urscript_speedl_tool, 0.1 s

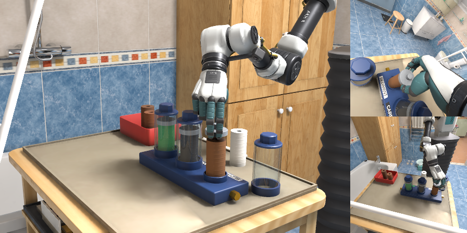R 97 275 935, 0 100 0, -20 0 -98, 45, tips 15 16 124, 24 76 125, 6 76 125, -9 40 61, -20 39 54. Base. Camera 1244, 0 25 97, 100 0 0

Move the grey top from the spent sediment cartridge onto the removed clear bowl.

speedl(in_tool([0.000, 0.000, 0.000, 0.00, 0.00, 0.00]), a=5)
rq_move(175)
set_thumb([0.000, 0.000, 0.000])
set_index([0.000, 0.000, 0.000])
set_middle([0.000, 0.000, 0.000])
set_ring([-0.004, 0.004, -0.016])
set_little([-0.003, 0.006, -0.010])
set_base([0.000, 0.000, 0.00])
